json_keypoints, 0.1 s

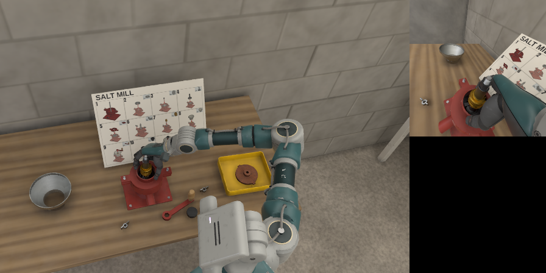R 569 -109 894, -13 33 -94, 93 36 0, 64, tips 16 8 125, 23 87 125, 7 87 125, -10 43 56, -22 41 51. Base. Camera -87 302 2153, 42 -43 -80, -61 -78 10
{"arm": {"points": [584.6, -148.6, 1005.8, 530.0, -124.1, 893.6, 608.6, -93.8, 893.6], "thumb": [15.6, 7.6, 124.7], "index": [23.1, 86.7, 125.3], "middle": [6.8, 87.0, 125.4], "ring": [-10.4, 43.1, 55.6], "little": [-21.9, 41.4, 50.7]}, "base": [0.0, 0.0, 0.000]}

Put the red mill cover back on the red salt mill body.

{"arm": {"points": [584.9, -149.2, 1005.1, 537.4, -122.0, 892.8, 602.2, -97.1, 892.9], "thumb": [19.7, 54.8, 111.6], "index": [21.8, 61.2, 122.2], "middle": [6.6, 63.0, 120.2], "ring": [-10.2, 42.5, 55.6], "little": [-21.5, 41.4, 50.7]}, "base": [-0.1, -0.2, 0.000]}
